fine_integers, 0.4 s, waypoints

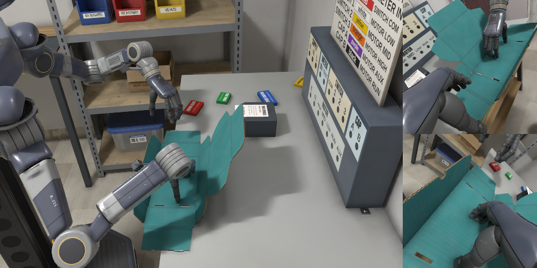R 447 -207 816, 2 0 -100, 28 96 1, 85, tips 14 -4 124, 20 94 125, 3 96 124, -12 96 122, -28 95 107. L 457 62 896, -11 -22 -97, -61 79 -11, 84, tips 15 5 125, 21 -95 127, 4 -92 125, -13 -93 122, -28 -97 106. Base. Camera 340 -991 1614, 18 77 -61, 96 -26 -4
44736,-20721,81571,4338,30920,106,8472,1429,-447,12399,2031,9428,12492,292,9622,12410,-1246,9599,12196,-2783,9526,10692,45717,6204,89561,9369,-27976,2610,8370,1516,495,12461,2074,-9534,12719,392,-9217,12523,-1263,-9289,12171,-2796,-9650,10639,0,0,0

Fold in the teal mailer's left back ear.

44578,-20901,79512,4231,31098,-11,6954,1513,-18,12492,2104,9388,12524,389,9532,12513,-1251,9580,12198,-2811,9696,10692,51688,4850,89446,9432,-27200,3794,8577,1530,848,12443,2084,-10412,12425,396,-8401,12523,-1260,-8465,12169,-2707,-8892,10944,1,13,-1
